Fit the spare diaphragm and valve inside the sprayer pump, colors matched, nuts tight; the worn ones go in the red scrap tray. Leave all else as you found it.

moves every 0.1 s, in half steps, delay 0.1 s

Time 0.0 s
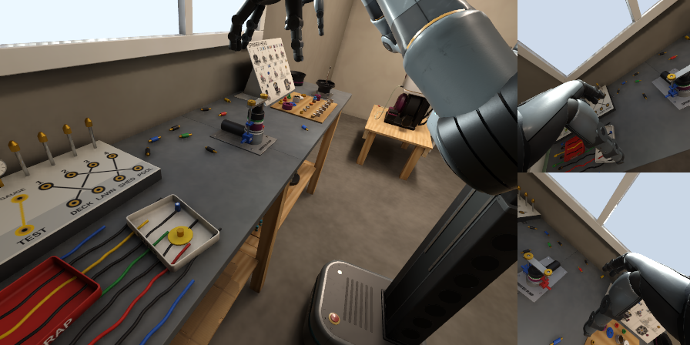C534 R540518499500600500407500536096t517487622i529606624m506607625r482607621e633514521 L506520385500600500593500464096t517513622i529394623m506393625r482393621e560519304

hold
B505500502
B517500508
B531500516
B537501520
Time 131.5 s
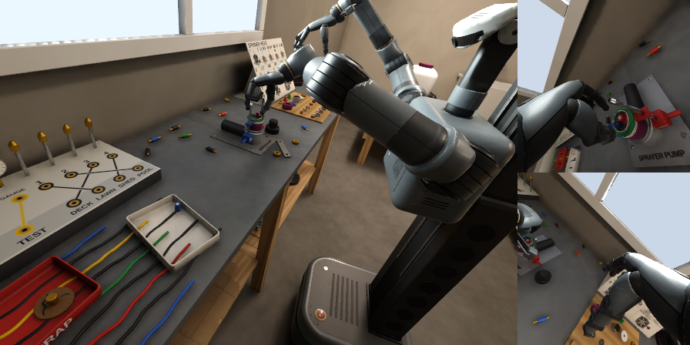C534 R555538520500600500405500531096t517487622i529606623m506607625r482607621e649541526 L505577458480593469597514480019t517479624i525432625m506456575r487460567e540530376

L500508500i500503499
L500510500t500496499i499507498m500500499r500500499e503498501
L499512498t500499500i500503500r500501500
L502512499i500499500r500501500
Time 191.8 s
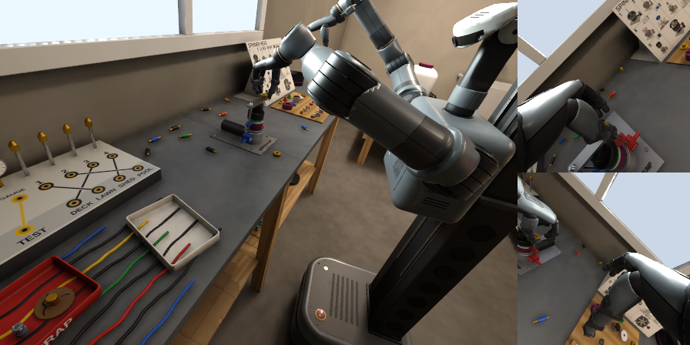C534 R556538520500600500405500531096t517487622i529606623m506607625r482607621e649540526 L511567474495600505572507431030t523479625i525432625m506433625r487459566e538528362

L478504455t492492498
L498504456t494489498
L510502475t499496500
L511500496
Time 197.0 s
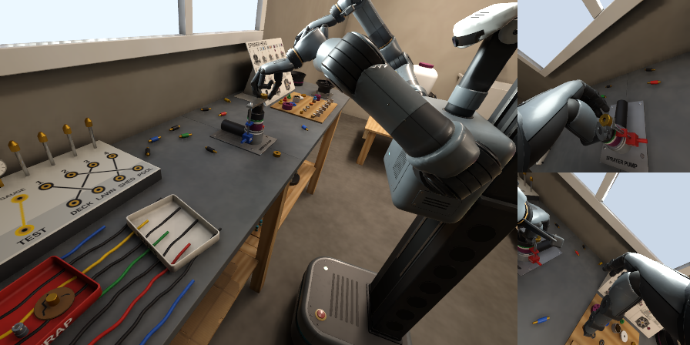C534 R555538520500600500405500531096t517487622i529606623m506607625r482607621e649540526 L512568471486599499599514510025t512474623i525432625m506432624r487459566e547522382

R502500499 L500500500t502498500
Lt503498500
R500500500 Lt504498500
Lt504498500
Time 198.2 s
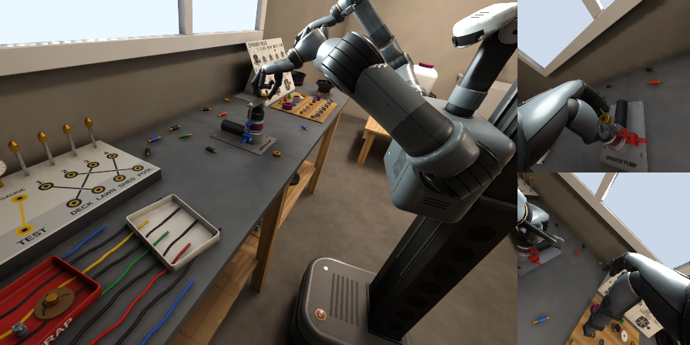C534 R555538520500600500405500531096t517487622i529606623m506607625r482607621e649540526 L512568471486599499599514509025t518473624i525432625m506432624r487459566e547522382

hold
hold
Lt499500499
hold
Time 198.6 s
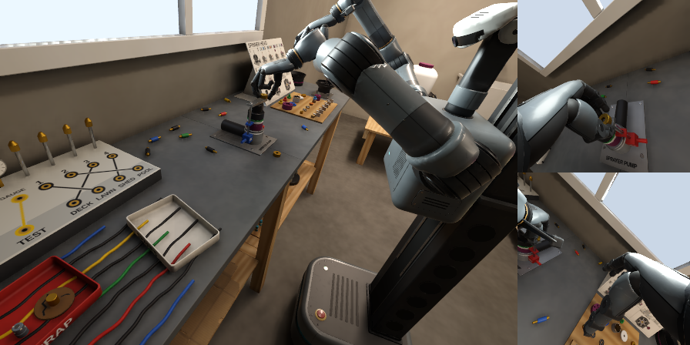C534 R555538520500600500405500531096t517487622i529606623m506607625r482607621e649540526 L512568471486599499599514509026t518474624i525432625m506432624r487459566e546522382

L499498498500498500500t499497499i500505500m500505500
L499498496t500499500
L499498496i500505500
Li500505500m500505500
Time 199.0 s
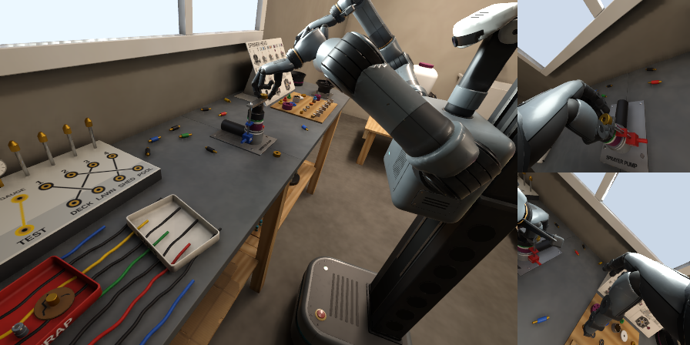C534 R555538520500600500405500531096t517487622i529606623m506607625r482607621e649540526 L512568471486599499599514510022t517475624i525436625m506436624r487459566e546522382

Li500505500m500505500
Li500501500m500501500
Lt501477493i499510496m500508496r500500499
Lt504457481i498519491m500517490r500500497
Lt507447468i498527486m500524485
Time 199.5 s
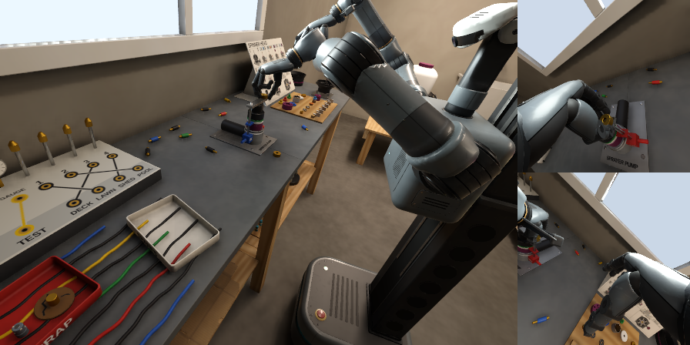C534 R555538520500600500405500531096t517487622i529606623m506607625r482607621e649540526 L512568471486599499599514510018t518473624i525439625m506439624r487459566e546522382

L499498498t507449470i498526487r500500497
Lt508449470i498527487m500525486r500500497
Lt508450470m500525485
L499498496498510501500r500500497
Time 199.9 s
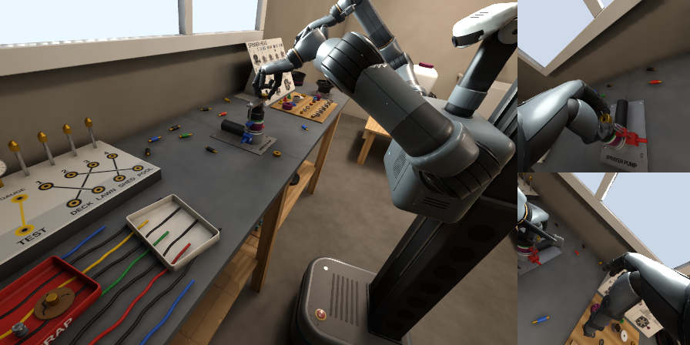C534 R555538520500600500405500531096t517487622i529606623m506607625r482607621e649540526 L512568471486599499599514510016t517471623i525440624m506439624r487459562e546522382

L499498496498524501500
L499498496500534500500r500499497
L498498494503538501500
L498498494503538501500e486498454
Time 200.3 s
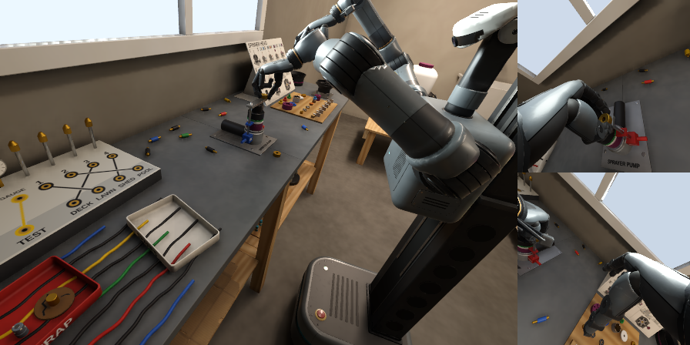C534 R555538520500600500405500531096t517487622i529606623m506607625r482607621e649540526 L512568471486599501599514491016t516471623i525439624m506439624r487459559e543522375

L499498496500538500500t509450470r500499498
L497498497500538500500
L497496497500538500500
L497498497500538500500
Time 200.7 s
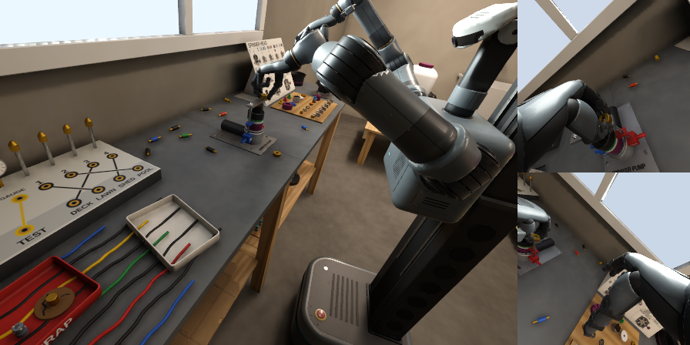C534 R555538520500600500405500531096t517487622i529606623m506607625r482607621e649540526 L512568471487599505592514464016t516471623i525439624m506439624r486458556e541523366

L497498497501538502500
L497496497503538501500
L497496497502538499500e493508467
L497496497500538500500
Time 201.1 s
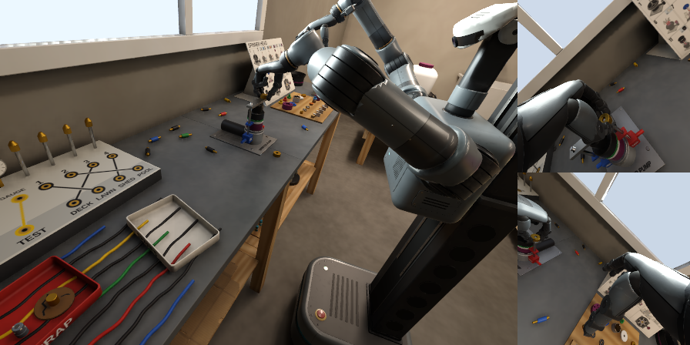C534 R555538520500600500405500531096t517487622i529606623m506607625r482607621e649540526 L512568471489599508579513440016t516471623i525439624m506439624r486458556e538526359

L497496497501538502500
L497496497503538501500
L495496498502538499500
L495496498500528500500
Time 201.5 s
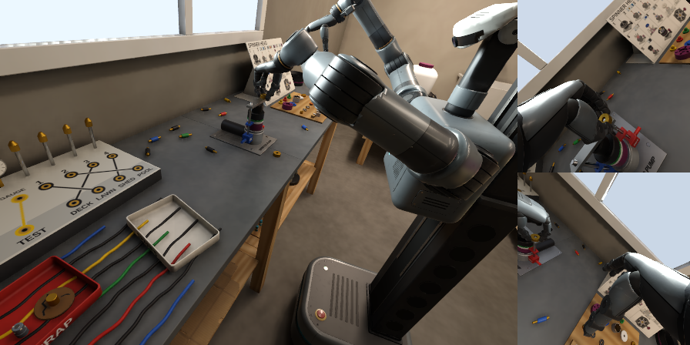C534 R555538520500600500405500531096t517487622i529606623m506607625r482607621e649540526 L512568471492599511559513420016t516471623i525439624m506439624r486458556e537529354

L496496499501512502500
hold
hold
Lt506462482i498520491m500519490
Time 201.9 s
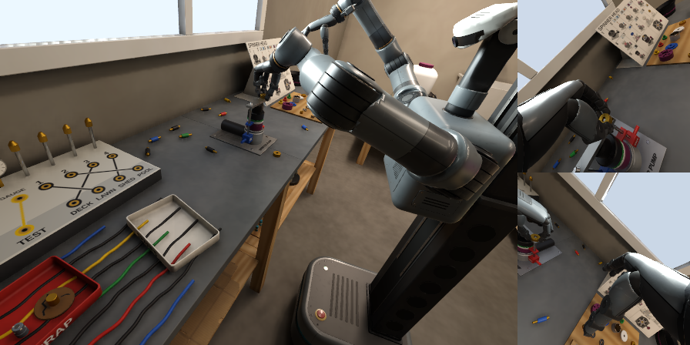C534 R555538520500600500405500531096t517487622i529606623m506607625r482607621e649540526 L512568471493599511552513415016t517471623i525439624m506439624r486458556e537530354

L496494499t501488497i500506498m500506498
Lt500501500i500499500m500499500
Li500499500
Lt500501500i500499500m500498500
Lt500501500i500498500m500498500
Lt499504499i501494500m500494500r500501502
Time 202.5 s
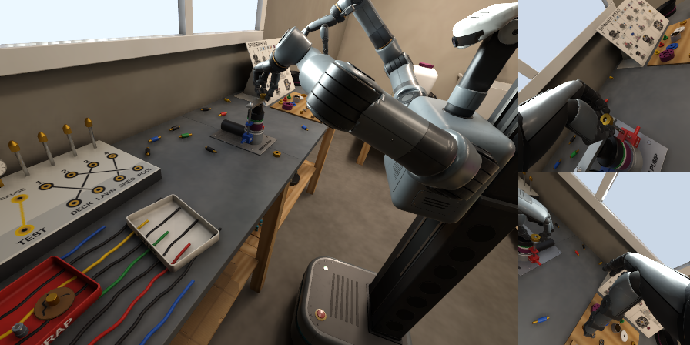C534 R555538520500600500405500531096t517487622i529606623m506607625r482607621e649540526 L512568471493599512552514415022t517475624i525437625m506437624r486458556e537530354

Lt499505500i501491500m500493500r500501505
L502500499500494500500t499503500i501494500m500494500r500503506
L502500499500484500500t500501500r500502506
L502500499500474500500t500499500r500501505e506486511
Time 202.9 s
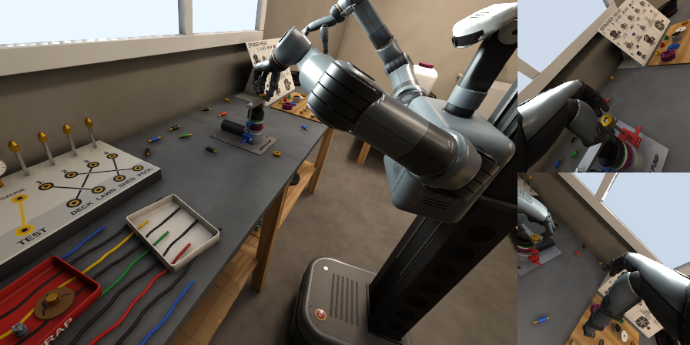C534 R555538520500600500405500531096t517487622i529606623m506607625r482607621e649540526 L512568471492599511554514417034t517479624i526429625m506430624r487460562e537529354

L502500499500468500500t500498500r500499504
L503500501500466500500
L501502502500464500500
L500500500500464500500r500500501
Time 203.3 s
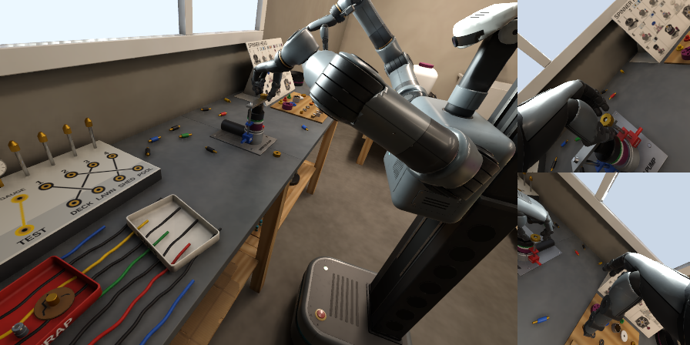C534 R555538520500600500405500531096t517487622i529606623m506607625r482607621e649540526 L512568471490599509573514433032t517478623i526429625m506429625r487459566e538526358

L500500500500464500500e512482530
L500500500498462501500
L500500500498462501500
L500500500500464500500
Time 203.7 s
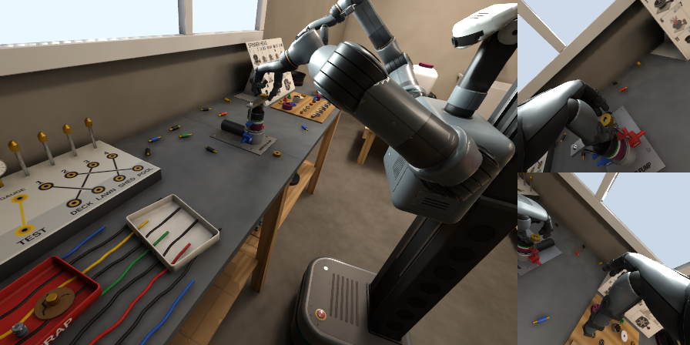C534 R555538520500600500405500531096t517487622i529606623m506607625r482607621e648541526 L512568471488599506589514456032t517478623i526429625m506429625r487460567e541523365

L500500500500464500500
L500500500498464501500
L503500501498464501500
L501500502501464502500e518490540
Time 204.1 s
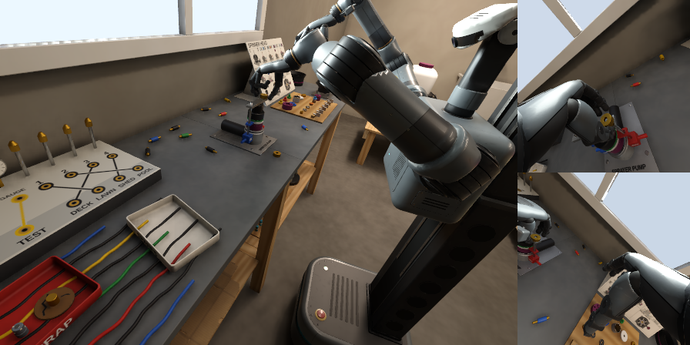C534 R555538520500600500405500531096t517487622i529606623m506607625r482607621e648541526 L512568471487599502597514482032t517478623i526429625m506429625r487460567e543522374

L500500500500464500500
L499500498500468500500
L500500500498476501500
L500500500498488501500
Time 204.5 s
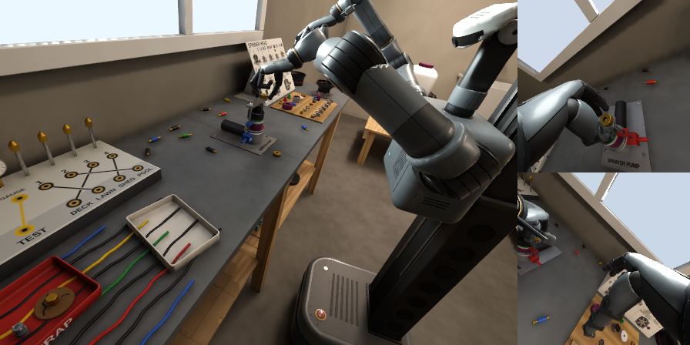C534 R555538520500600500405500531096t517487622i529606623m506607625r482607621e649540526 L512568471486599499599514507032t517478623i526429625m506429625r487460567e546521381

L500500500500496500500
hold
hold
hold
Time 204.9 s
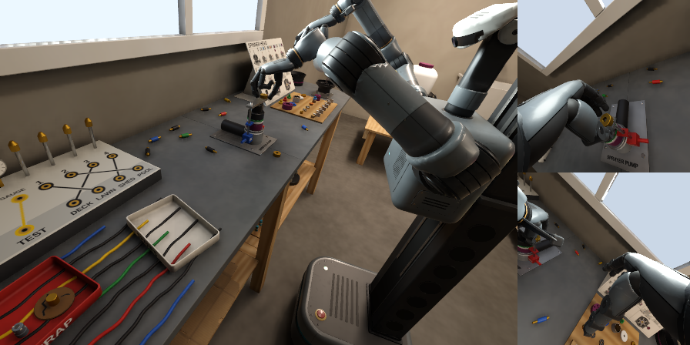C534 R555538520500600500405500531096t517487622i529606623m506607625r482607621e649540526 L512568471486599499598514510032t517478623i526429625m506429625r487460567e547521382

hold
L500500500500502500500t500495500i500505500m500505500
hold
Li499505500m500505500
Lt500501500i499505500m500505500
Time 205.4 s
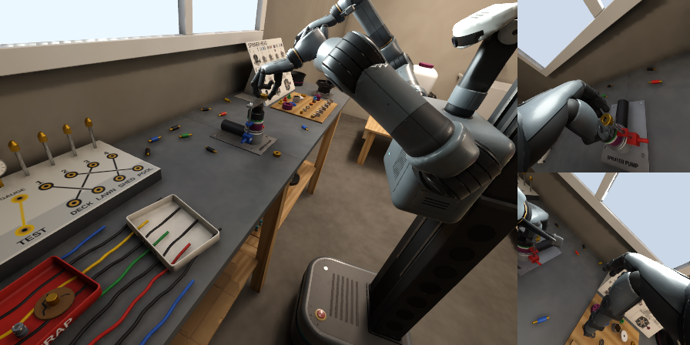C534 R555538520500600500405500531096t517487622i529606623m506607625r482607621e649540526 L512568471486599499599514509025t517475624i525434625m506434625r487460567e547521382

Li499505500m500505500
Li499506500m500505500
Li499506500m500505500
L500498500i500501500m500505500
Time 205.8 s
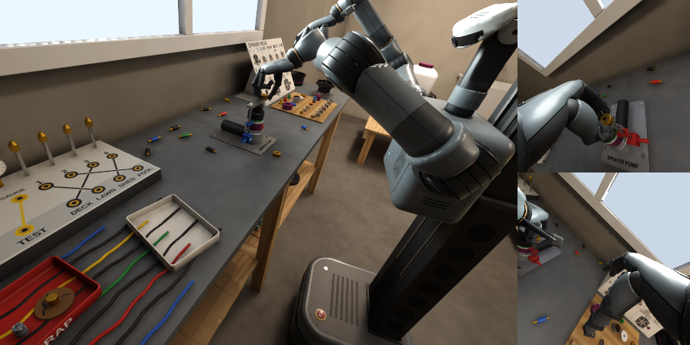C534 R555538520500600500405500531096t517487622i529606623m506607625r482607621e649540526 L511568471486599499599514510021t517477624i525439625m506439625r487460567e547521382

Lt501489498i500506498m500504498r500500499
Lt503467489i499516494m500513493r500500497
Lt505458482i498521491m500517490
Lt505461483r500500497
Lt506458480i498524489m500520489r500500497
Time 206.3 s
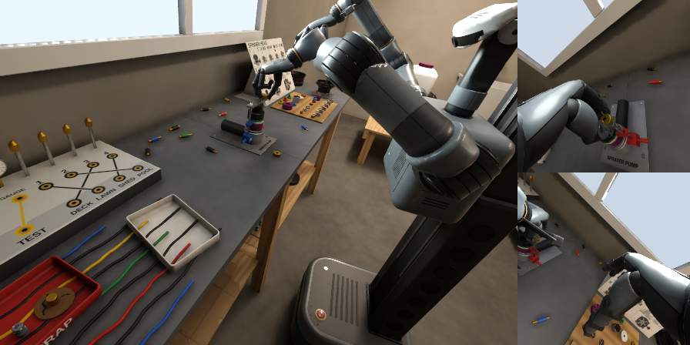C534 R555538520500600500405500531096t517487622i529606623m506607625r482607621e649540526 L512568471486599499599514510016t517473623i525440625m506441624r487460564e547521382

Lt507454476i498527487m500522487r500500497
Lt508450471i498529485m500524485r500500497
Lr500500497
hold
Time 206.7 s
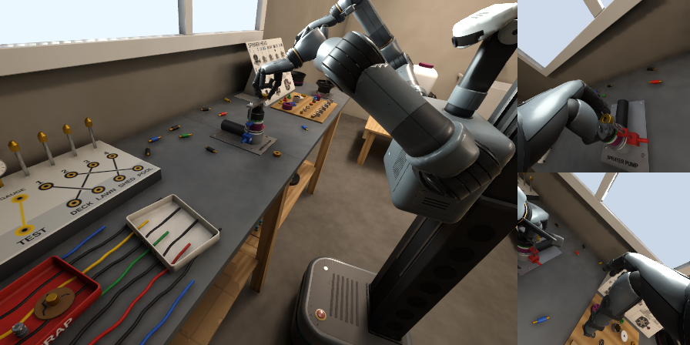C534 R555538520500600500405500531096t517487622i529606623m506607625r482607621e649540526 L512568471486599499599514510016t517472623i525440625m506441624r487459560e547521382

Lr500499497
hold
hold
L497498499500516500500r500499499
L500498500500532500500
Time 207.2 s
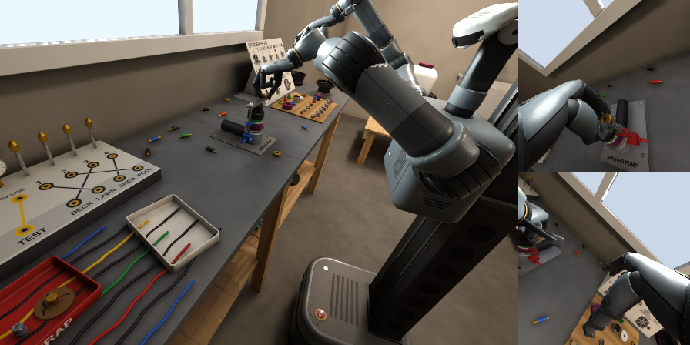C534 R555538520500600500405500531096t517487622i529606623m506607625r482607621e649540526 L512568471486599499599514508016t517472623i525440625m506441624r487458557e546521380

L499498498501538502500
L500498500501540502500
L500498500500540500500e488500458
L500496500500536500500
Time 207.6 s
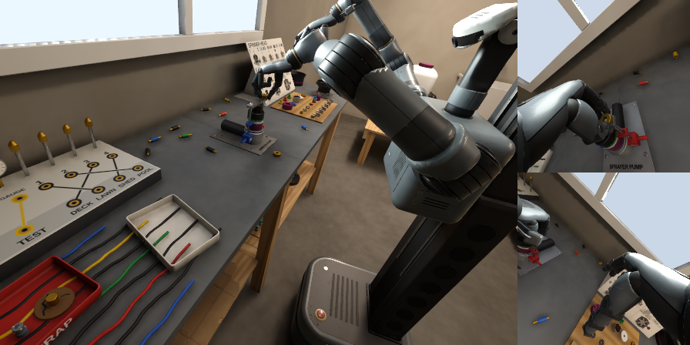C534 R555538520500600500405500531096t517487622i529606623m506607625r482607621e649541526 L512568471486599502597514481015t518472623i525439625m506441624r486458557e543522371

L500496500500528500500
L500496500501520502500
L501496502501516502500t504451471r500499500
L501496502500514500500
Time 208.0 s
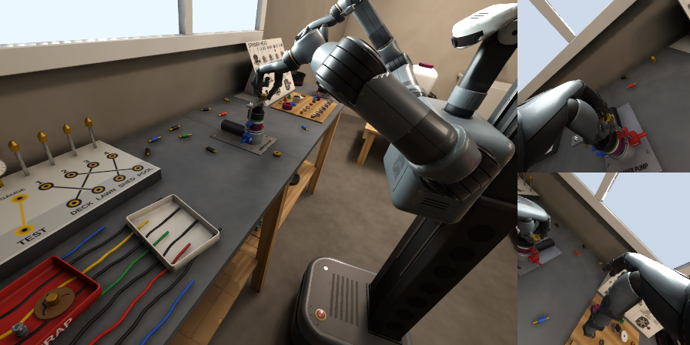C534 R555538520500600500405500531096t517487622i529606623m506607625r482607621e648541526 L511568471487599505592514464015t520472623i525439625m506442624r486458557e541523367

L501496502502514499500
L501496502503514501500
L501496502501514502500
L501496502500514500500
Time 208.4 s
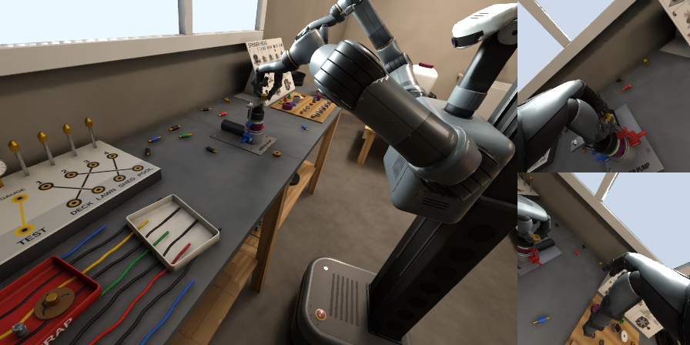C534 R555538520500600500405500531096t517487622i529606623m506607625r482607621e648541526 L511568471488599506588514455015t520472623i525439625m506442624r486457557e540524364

L501496502500514500500t502451472
L501496502501514502500
L500500500500498500500
hold
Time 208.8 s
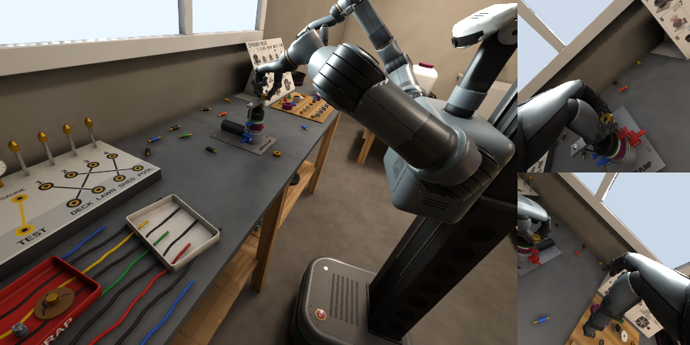C534 R555538520500600500405500531096t517487622i529606623m506607625r482607621e648541526 L511568471488599507585514449015t520472623i525439625m506442624r486457557e539525363

hold
hold
hold
L500498500t500461482i498523490m500518490
Lt499486496i499508497m500506497
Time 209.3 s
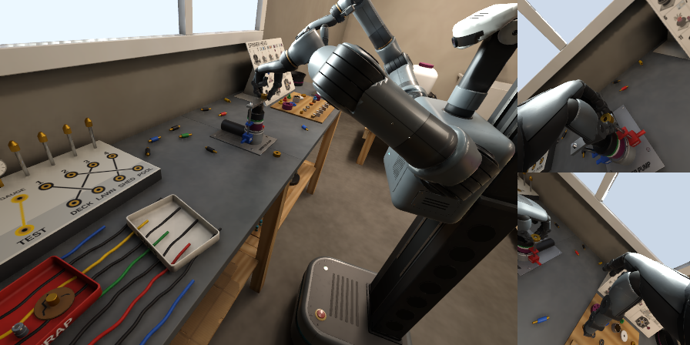C534 R555538520500600500405500531096t517487622i529606623m506607625r482607621e648541526 L512568471489599506587513452016t519472623i525439625m506442624r486457557e540524363

Lt500501500i500499500m500499500
Lt500501500i500499500
Lt500501500i500499500m500498500
Lt500501500i500498500m500498500
Lt499503499i501494499m500493499r500501501
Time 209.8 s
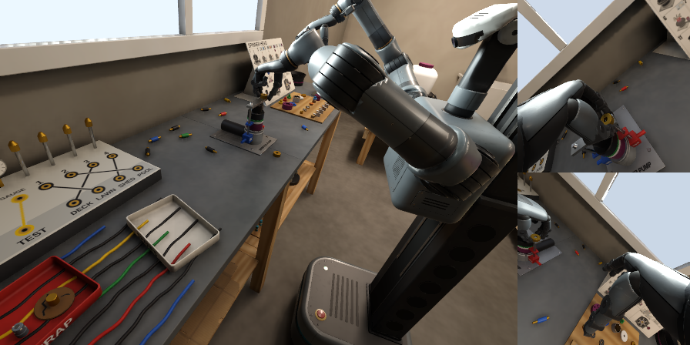C534 R555538520500600500405500531096t517487622i529606623m506607625r482607621e648541526 L511568471488599507586513451022t520476624i525436625m506439625r486457557e540524363

L500496500t498508499i501490499m500486499r500501505
L500484500t497512500i501486500m500482500
L501470497t498509500i501489500r500501505
L507468485500502500500t499504501m500494501r500501505
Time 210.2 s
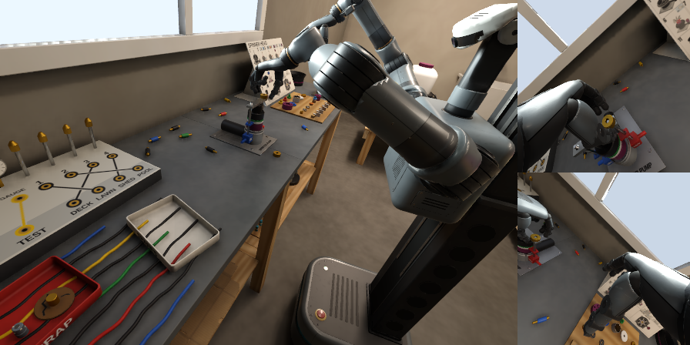C534 R555538520500600500405500531096t517487622i529606623m506607625r482607621e648541526 L512564471488599507586514451047t518486623i526423625m506422624r487458562e540523363

L517476469499504498500r500501504
L529492448499506496500r500501503
L537512430497510497500r500501502e502494427
L541532422496514495500
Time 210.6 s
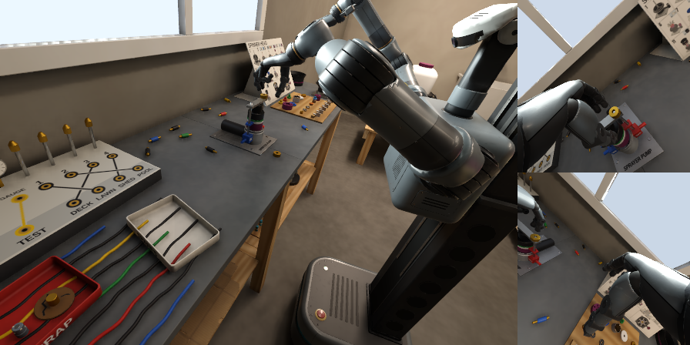C534 R555538520500600500405500531096t517487622i529606623m506607625r482607621e648541526 L517563460490599506584512447050t517486624i527420625m506421625r487460566e540522352

L541548422496516495500
L537562430496516493500
L534574440494516494500
L526586453494516496500e501528453
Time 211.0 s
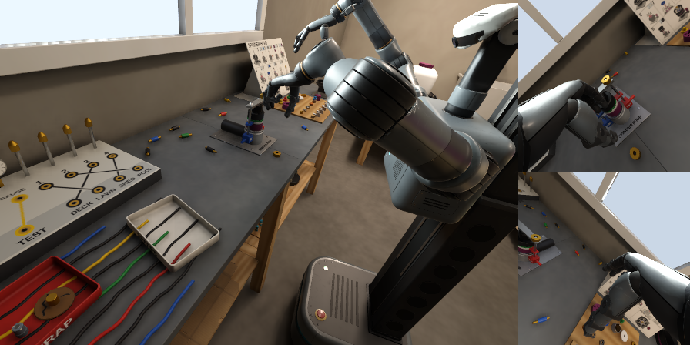C534 R555538520500600500405500531096t517487622i529606623m506607625r482607621e648541526 L526576445494600504577507437050t517486624i527420625m506421625r487460567e541527335

L518590466496514495500
L512582481498510494500
L506570492
L501552497
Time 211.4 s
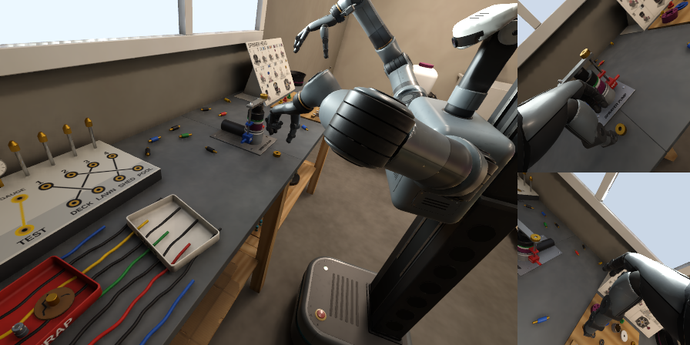C534 R555538520500600500405500531096t517487622i529606623m506607625r482607621e648541526 L528593440497600503572504431050t517486624i527420625m506421625r487460567e539534331

L502534499
L503516501
hold
hold
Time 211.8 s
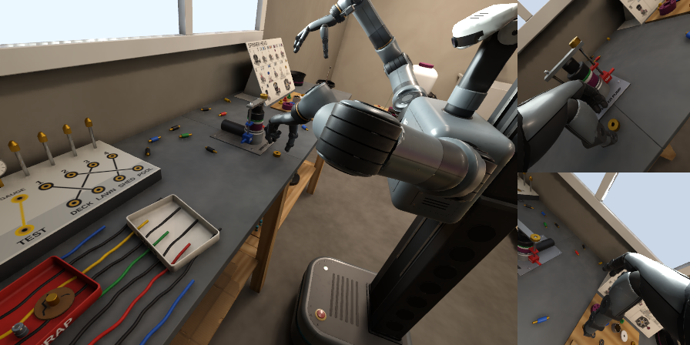C534 R555538520500600500405500531096t517487622i529606623m506607625r482607621e648541526 L528598440497600503572504431050t517486624i527420625m506421625r487460567e538537331

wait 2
L496518501t499495500i500505500m500505500
L494536502
L494542502t500495500i500505500m500505500e492516509
L498534501t500495500i500505500m500505500
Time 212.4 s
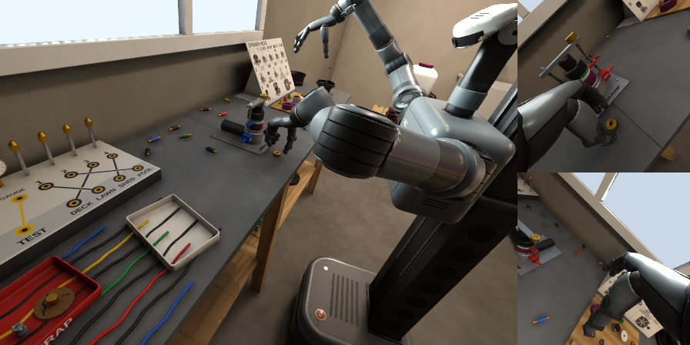C534 R555538520500600500405500531096t517487622i529606623m506607625r482607621e648541526 L528603440497600502572504431042t517482624i526424625m506425625r487460567e537540332

L500520500t500495500i500505500m500505500
Lt500495500i500505500m500506500
L500502500498500501500t500495500i500505500m500506500
Lt500494500i500505500m500506500
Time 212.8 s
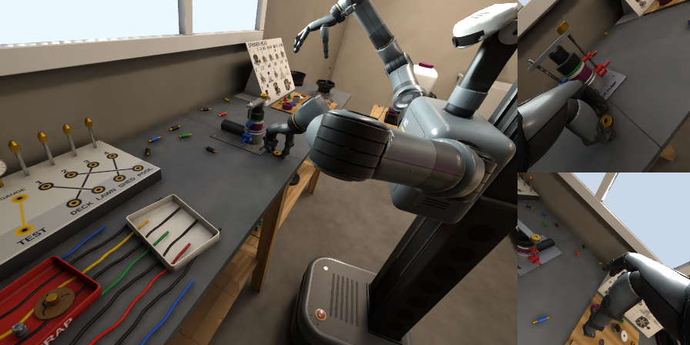C534 R555537520500600500405500531096t517487622i529606623m506607625r482607621e649540526 L528606440497600503572504431032t516479624i526430625m506431625r487460567e536540333

L498504501500500500500t500493500i500505500m500506500
Lt500493499i500505500m500506500
Lt501492499i500505500m500506500
Lt501495499i500505500m500501499
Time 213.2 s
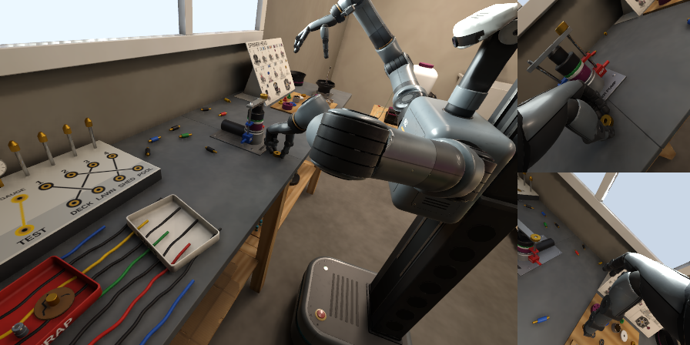C534 R555537520500600500405500531096t517487622i529606623m506607625r482607621e649540526 L528606440497600502572503431022t516475624i525436625m506438625r487460567e536540333

Lt501498499i500505500m500500499
Lt501496499i500501500m500503499
Lt501491498i500502499m500506499r500500499
Lt501485497i500504498m500507498r500500497
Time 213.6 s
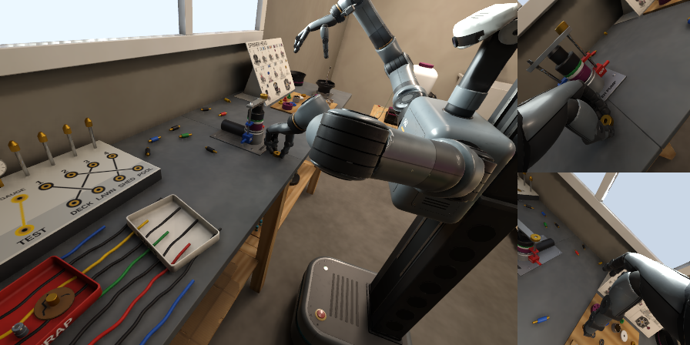C534 R555538520500600500405500531096t517487622i529606623m506607625r482607621e649540526 L528606441497600502572503431020t516475624i525439625m506439625r487460567e536541333

Lt502483496i500506498m500507497
Lr500500497
L498500501m500507497r500500497
L498486501r500500497
